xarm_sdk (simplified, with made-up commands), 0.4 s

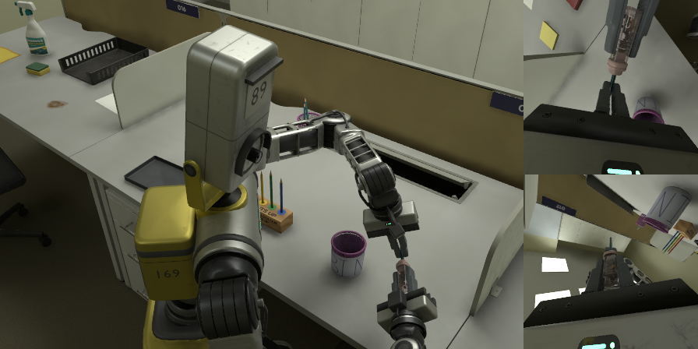R 419 -16 189, 21 98 0, -76 16 -63, 21. L 430 51 198, 33 -8 -94, -92 20 -34, 5. Base. Camera 102 -787 1053, 2 81 -59, 100 -5 -4
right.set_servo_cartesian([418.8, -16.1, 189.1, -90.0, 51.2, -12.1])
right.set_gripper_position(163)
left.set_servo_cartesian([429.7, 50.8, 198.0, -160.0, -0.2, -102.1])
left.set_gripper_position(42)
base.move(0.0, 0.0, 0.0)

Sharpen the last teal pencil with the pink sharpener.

right.set_servo_cartesian([420.0, -11.7, 189.6, -90.2, 1.8, -12.1])
right.set_gripper_position(95)
left.set_servo_cartesian([429.6, 50.8, 198.0, -160.0, -0.2, -102.1])
left.set_gripper_position(3)
base.move(-0.1, 0.0, 0.0)
